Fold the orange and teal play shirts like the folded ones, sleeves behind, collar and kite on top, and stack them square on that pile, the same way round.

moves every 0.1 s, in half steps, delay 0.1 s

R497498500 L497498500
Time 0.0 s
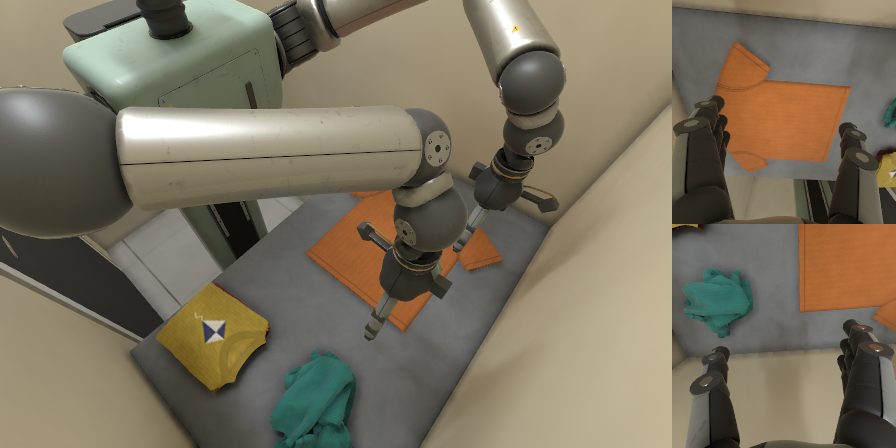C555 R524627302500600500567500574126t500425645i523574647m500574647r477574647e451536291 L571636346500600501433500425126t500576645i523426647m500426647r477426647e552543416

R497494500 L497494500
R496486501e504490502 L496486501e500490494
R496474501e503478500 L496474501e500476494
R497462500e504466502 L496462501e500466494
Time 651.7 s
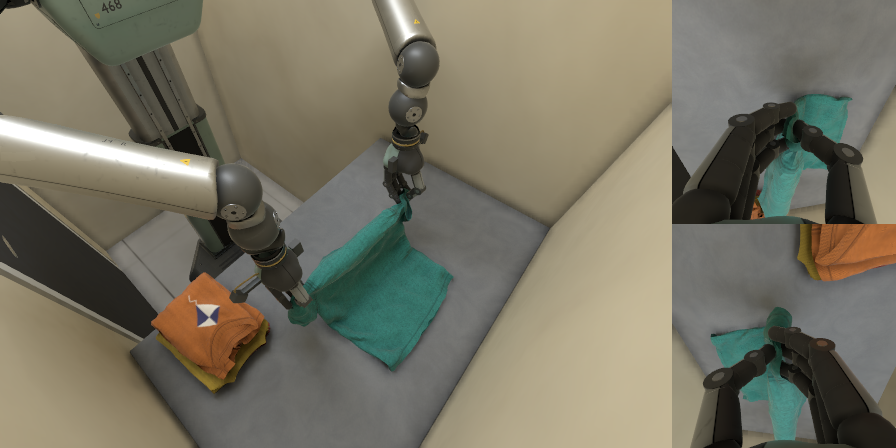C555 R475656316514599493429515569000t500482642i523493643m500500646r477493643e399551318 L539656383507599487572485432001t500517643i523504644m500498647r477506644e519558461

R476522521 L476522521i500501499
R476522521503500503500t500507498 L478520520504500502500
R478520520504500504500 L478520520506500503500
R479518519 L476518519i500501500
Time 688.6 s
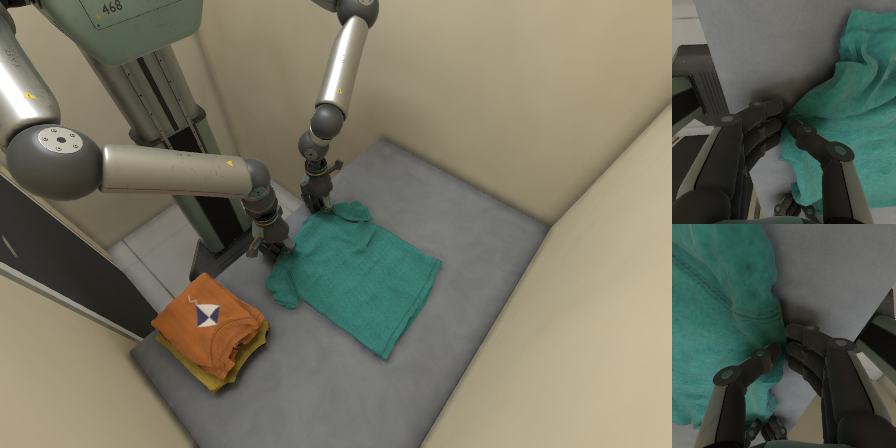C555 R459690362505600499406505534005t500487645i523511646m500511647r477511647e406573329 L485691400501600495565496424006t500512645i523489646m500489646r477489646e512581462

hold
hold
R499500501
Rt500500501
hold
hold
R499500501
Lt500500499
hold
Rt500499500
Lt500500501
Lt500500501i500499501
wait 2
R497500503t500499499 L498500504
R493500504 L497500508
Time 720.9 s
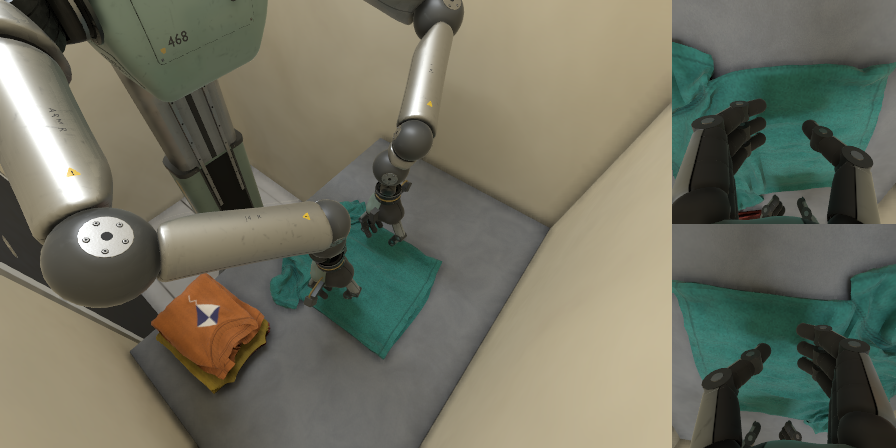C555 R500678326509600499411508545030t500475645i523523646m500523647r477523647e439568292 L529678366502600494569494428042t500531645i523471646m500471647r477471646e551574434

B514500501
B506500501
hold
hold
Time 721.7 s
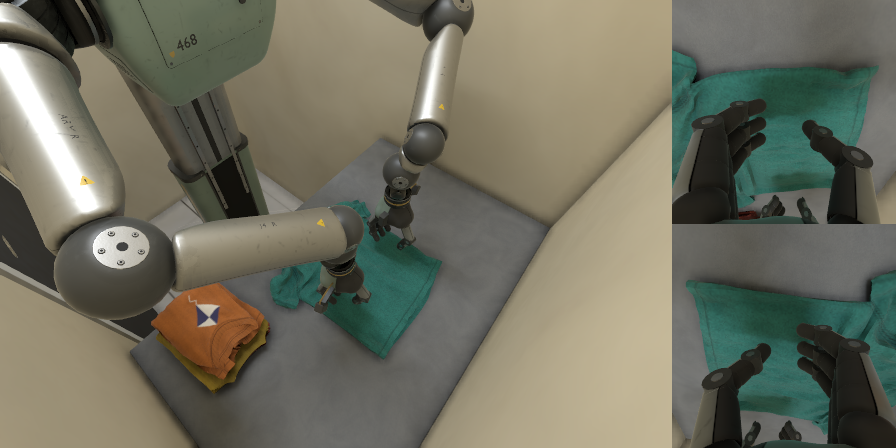C555 R504677324509600498411509545030t500475645i523523646m500523647r477523647e445568288 L533678363502600494569494428042t500531645i523471646m500471647r477471646e556574430

R501494492502516499500t500493499i500507500m500507500r500507500 L507492496498486501500
R501492489502522499500t500493500i500507500m500507500r500507500 L512492495498480501500r500499500
R501494486502522499500 L515494496498478501500t500501500
R503494485502524499500t500497500 L515492493498476501500
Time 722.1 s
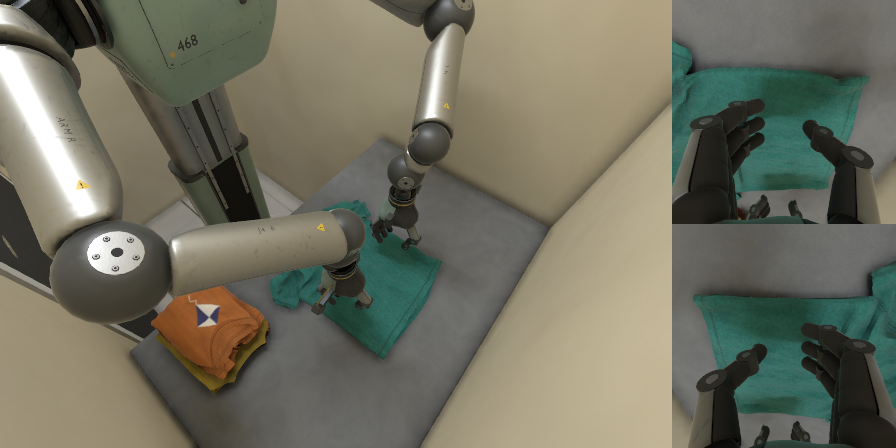C555 R505676321509600498417509556041t500470645i523529646m500529647r477529647e444569287 L536677362502600493577494437044t500531645i523470646m500470647r477470646e556574431

R503494482502528499500 L518492493498474501500
R504494481502528499500 L518492493498474501500
R506494482502530499500 L518492493498474501500
R504494483502530499500 L518492493498472501500
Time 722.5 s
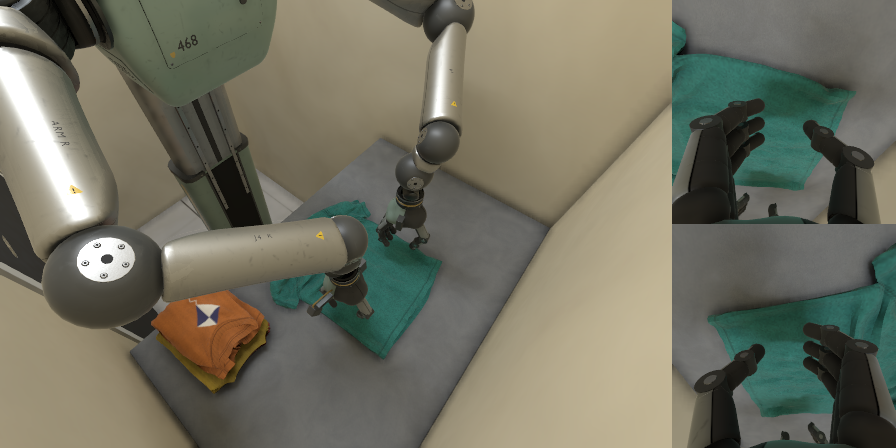C555 R506676317509600498431508572044t500468645i523530646m500530647r477530647e442569287 L540676360503600493588494453045t500532645i523470646m500469647r477470646e556574431

R504496483502530499500 L519494494498470501500
R506496482502532499500 L520494493498468501500
R509496482502534499500 L520494493498468501500
R509496482502534499500 L518496493498470501500
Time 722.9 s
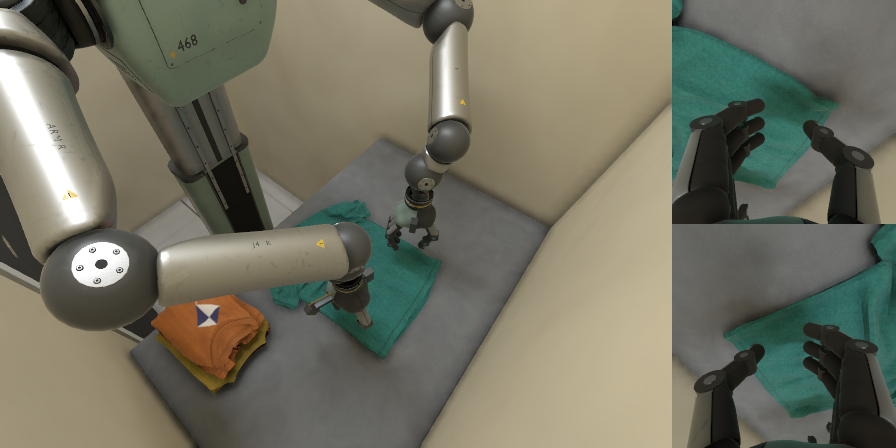C555 R508675313510599497450508586044t500468645i523530646m500530647r477530647e441571286 L544675359503600492597495475045t500532645i523470646m500469647r477470646e556574431

R510496484502534499500 L519496494498468501500
R510498484502536499500 L519498494498468501500
R511498485502536499500 L519498494498466501500
R512498487503536497500 L519498494498466501500
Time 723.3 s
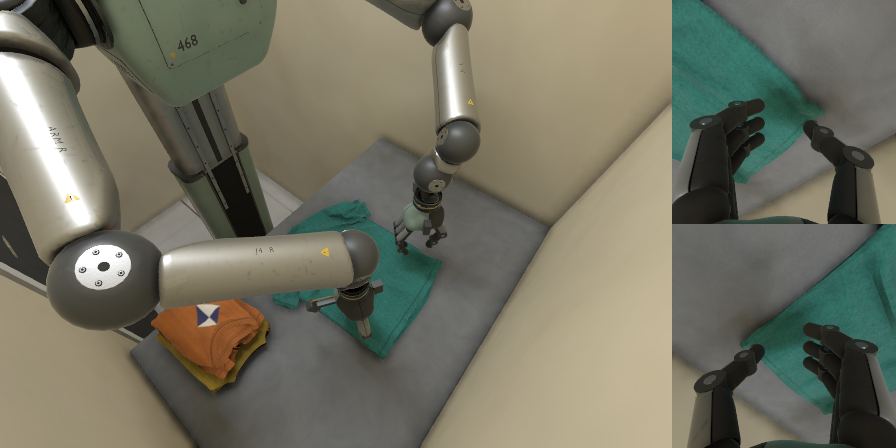C555 R510675309509599496474506596044t500468645i523530646m500530647r477530647e441572287 L549675357504600492600496499045t500532645i523470646m500469647r477470646e555575431

R512498487503534497500 L519498494498468501500
R512500487504534499500 L517500496497468503500
R512500487504534499500 L517500496498468504500
R512502487503534500500 L517502496500468503500
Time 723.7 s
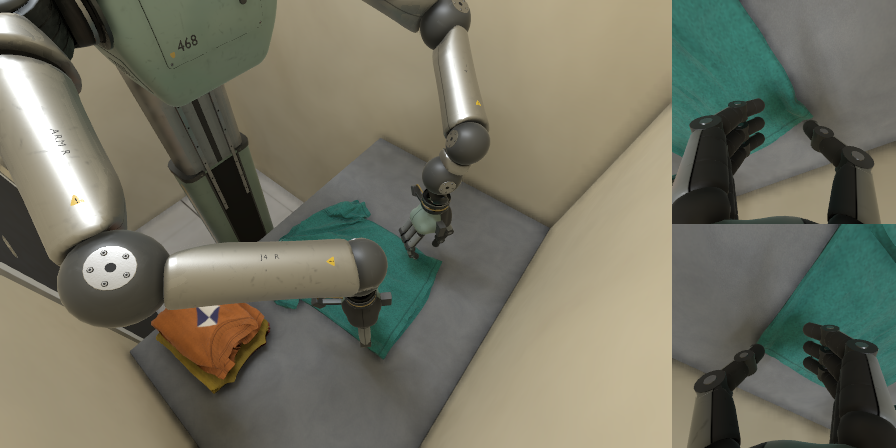C555 R513675306509599496500503600044t500468645i523530646m500530647r477530647e441574288 L553675356504600492597498524045t500532645i523470646m500469647r477470646e555576431

R511502485502534499500 L516502497498468501500
R512502487503534497500 L516502497498468501500
R511502488504532499500 L516502497498470501500
R512504490504530499500 L514502498498472501500
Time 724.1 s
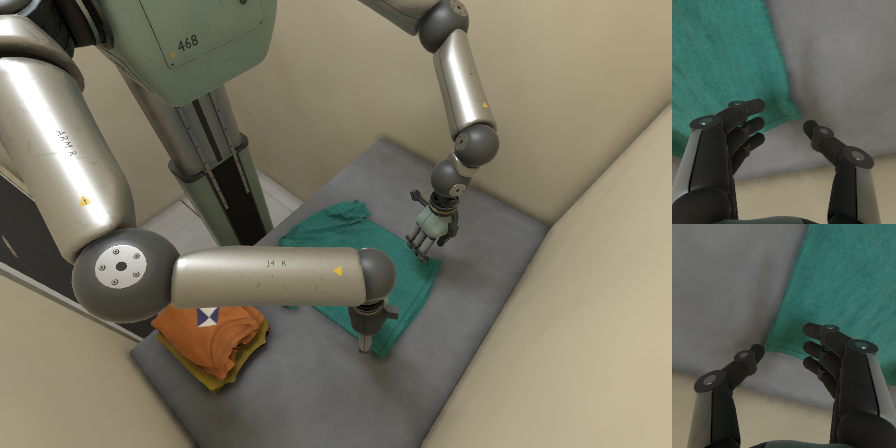C555 R516676303509600497526501597044t500468645i523530646m500530647r477530647e443576290 L557676355504600492589500546045t500532645i523470646m500469647r477470646e554578430

R509504489502528499500 L514502498498472501500
R509504489502528499500 L514504498498474501500
R509504489502528499500e515500511 L513504500498476501500
R508504491502526499500 L510504499498476501500
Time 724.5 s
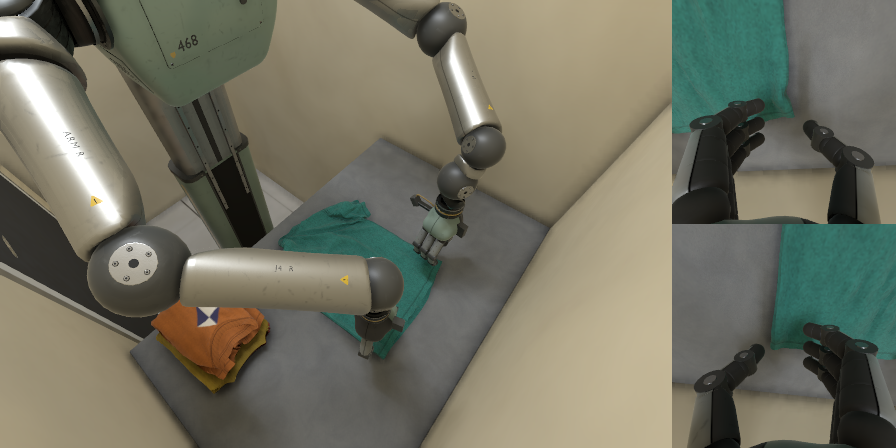C555 R519677301509600497546499589044t500468645i523530646m500530647r477530647e444577292 L561677354504600492578502563045t500532645i523470646m500469647r477470646e553579429

R508502491502524499500 L510504499498478501500
R506504492503522500500 L508504501498480501500
R506502492502518499500 L507502499498482501500
R503500497502512499500 L503500500498488501500
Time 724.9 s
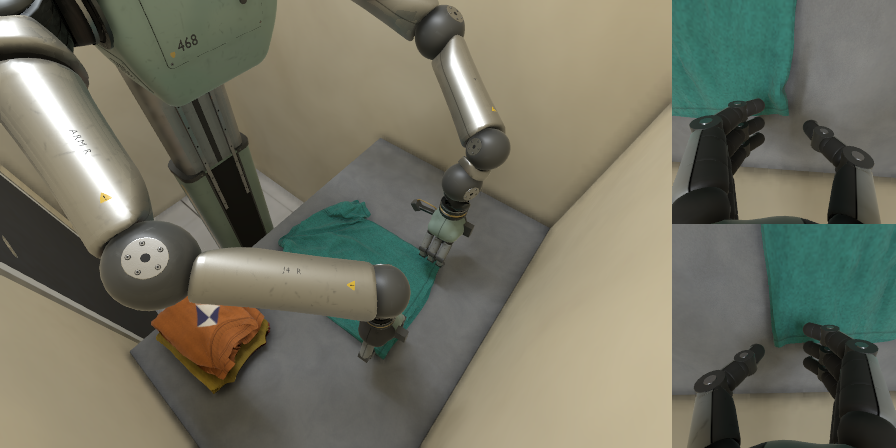C555 R521678298508600497561497579044t500468645i523530646m500530647r477530647e447578294 L563678354504600492566503575045t500532645i523470646m500469647r477470646e553580429

hold
hold
R497498500
R497500500 L497500500
R497508497 L498508501
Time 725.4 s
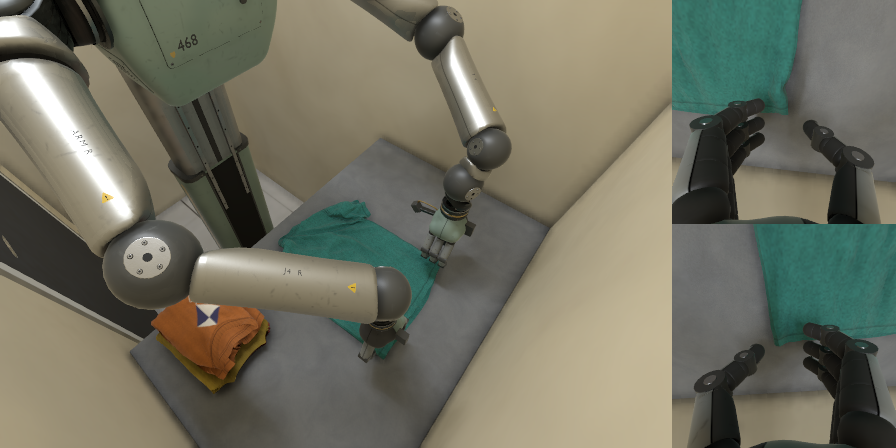C555 R522678298509600497564496577044t500468645i523530646m500530647r477530647e447578294 L564678354504600492563504577045t500532645i523470646m500469647r477470646e552580429

R499516496 L498516501498500501500
R498520494502500499500 L500522500497500503500
R499524493503498497500 L500526500497500503500
R498526491 L500528500498502504500
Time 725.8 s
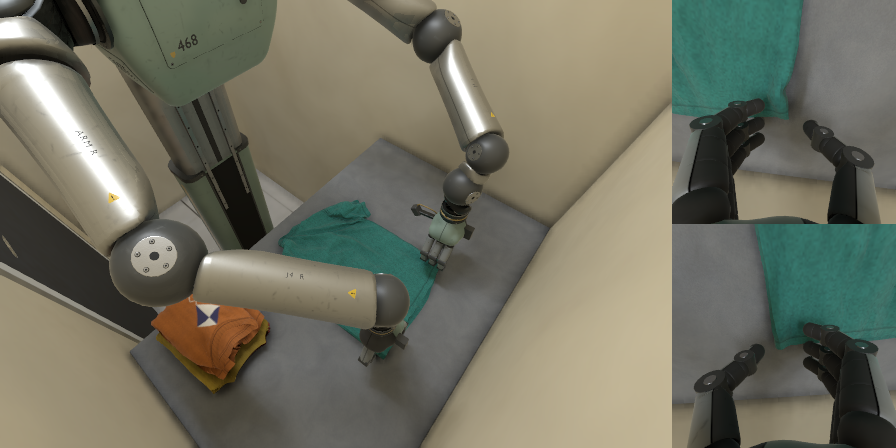C555 R522682297509600498564496577044t500468645i523530646m500530647r477530647e447580296 L564683354503600491563506577045t500532645i523470646m500469647r477470646e552582429

R498524491502500499500 L498528501
R498520494503500500500 L498524501498500501500
R499518496 L498520501497500503500
R499510498502500499500
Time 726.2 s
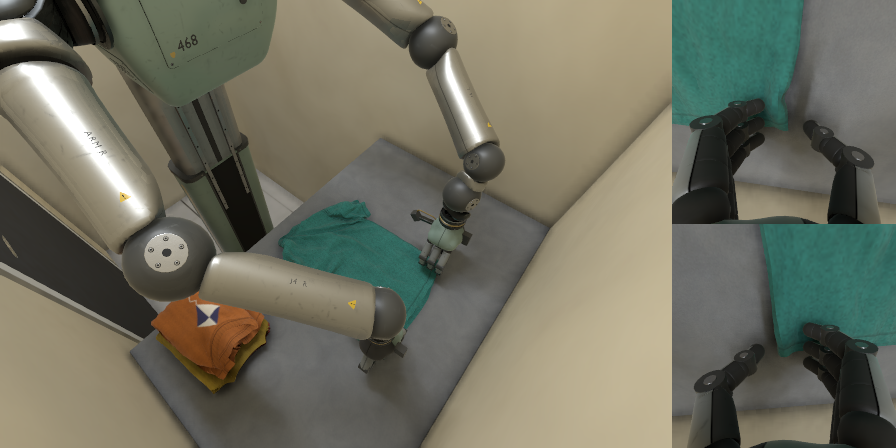C555 R522688295509600500563494577044t500468645i523530646m500530647r477530647e449582298 L564689354500599490564508577045t500532645i523470646m500469647r477470646e550584427

L498502501
L498498501
hold
hold
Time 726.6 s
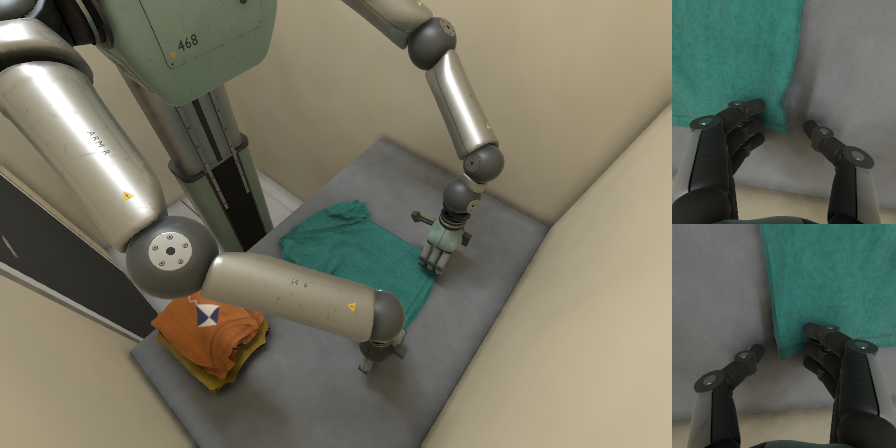C555 R522689295510600501563493577044t500468645i523530646m500530647r477530647e449582299 L564690354500599489564509576045t500532645i523470646m500469647r477470646e549585427

hold
L498500501
R497502500 L498502501
R497504500 L497504500
R497506503 L497504500
R498504501 L496506501
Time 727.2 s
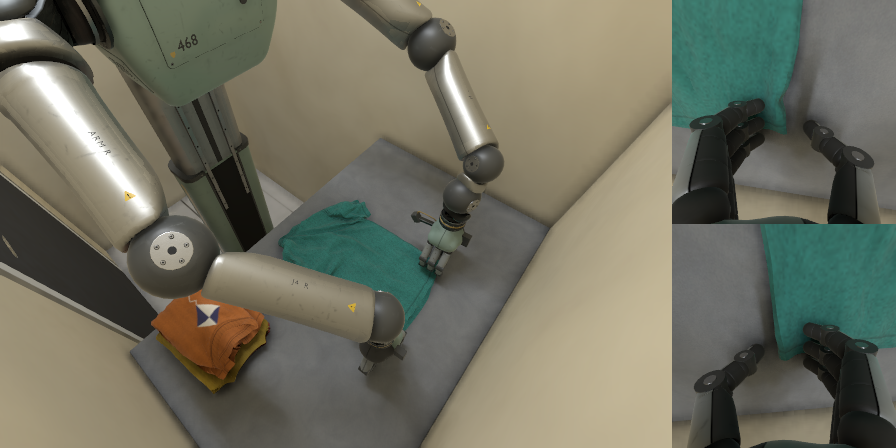C555 R522689295510600501563493577044t500468645i523530646m500530647r477530647e449582299 L565690354500599489564509577045t500532645i523470646m500469647r477470646e549585427

R496506501 L497506503
L497508503
hold
L496506501
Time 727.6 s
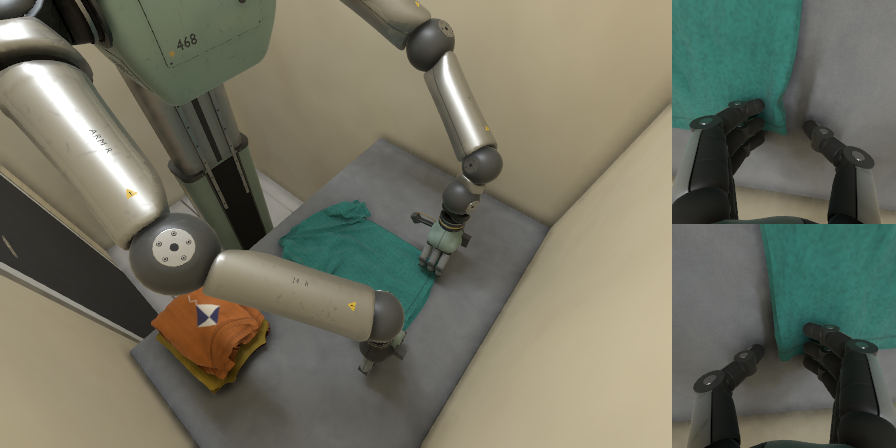C555 R522690295510600500563494577044t500468644i523530646m500530647r477530647e450583300 L565691354500599489564508577044t500531644i523470646m500469647r477470646e549585426

Lt500502501
Rt500499501
hold
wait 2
R498504501500500503500 L497506503501500502500t500502501
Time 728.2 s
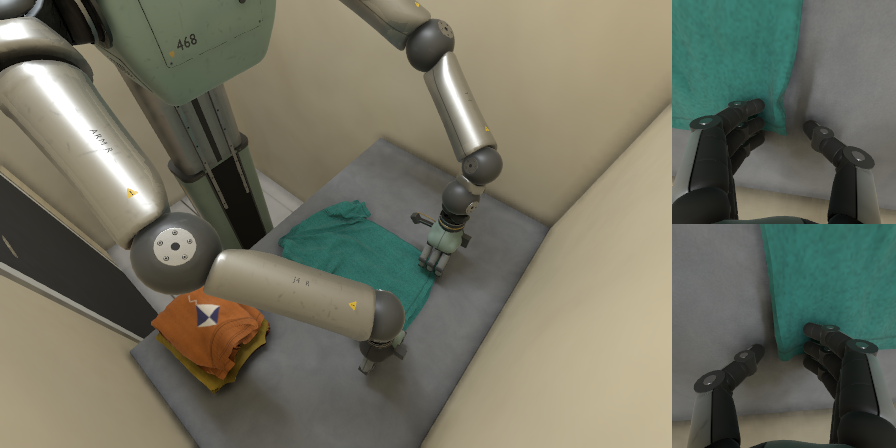C555 R522690295510600500563494577044t500468645i523530646m500530647r477530647e450583300 L565691354500599489564508577044t500532644i523470646m500469647r477470646e549585426

L496504501503500500500
R497504503500500503500 L496504501503500500500t500502502
R496504501500500503500t500499501 L497506503503498500500
R496504501498500504500 L497506503503498500500
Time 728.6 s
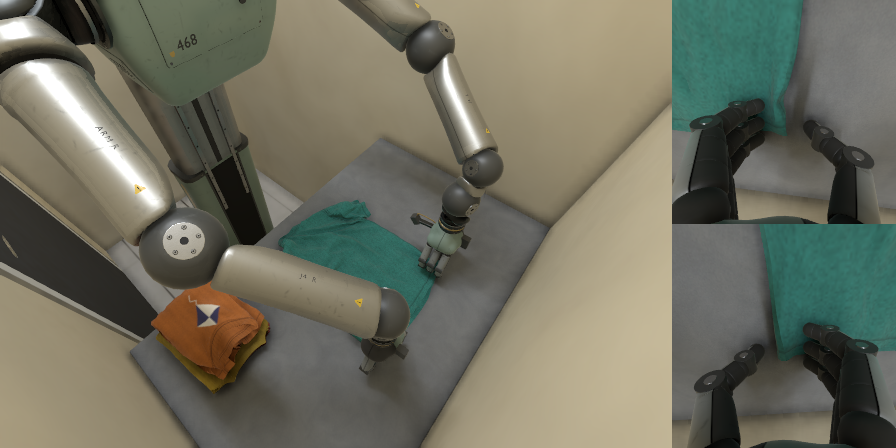C555 R522690295507600499563496577044t500468645i523530646m500530647r477530647e452582302 L564691354501600492564506577045t500532645i523470646m500469647r477470646e548585424

Ri500501501 Lt500502501
L497504503
Rt500499500
R496506501 Lt500503500
Ri500502501
hold
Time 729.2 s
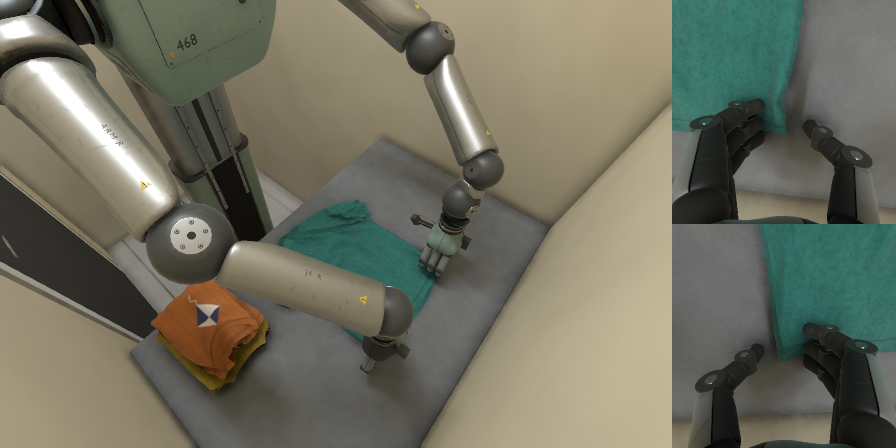C555 R522690295506600499563497577044t500468645i523530646m500530647r477530647e454582303 L564691354501600493563505577045t500532646i523470646m500469647r477470646e548585423

hold
Rt500504500i500497501m500497500r500496500 L497504503503500500500t500496500i500503500m500504500r500503500
Rt500506499i500496500m500495500r500495500 Lt500495500i500505500m500505500r500505500
R496504501i500495500m500495500r500495500 L496502501504502499500t500495500m500505500
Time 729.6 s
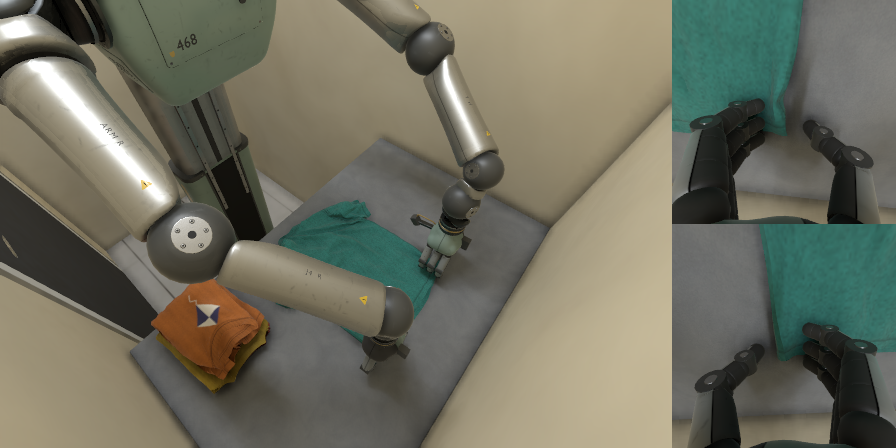C555 R522690295506600499563497577043t500468645i523529646m500529647r477529647e454582303 L564691354501600494563504577043t500531645i523470646m500471647r477471646e548585422

Rt500506500i500495500m500495500r500495500 L496502501504502499500t500495500i500505500m500505500r500505500
R496504501t500505500m500495500r500495500 L496502501504500499500t500495500i500505500m500505500r500505500
Rt500505500i500496500m500495500r500495500 Lt500495500m500505500
Rt500505500i500495500m500495500r500495500 Lt500495500i500505500m500506500r500505500
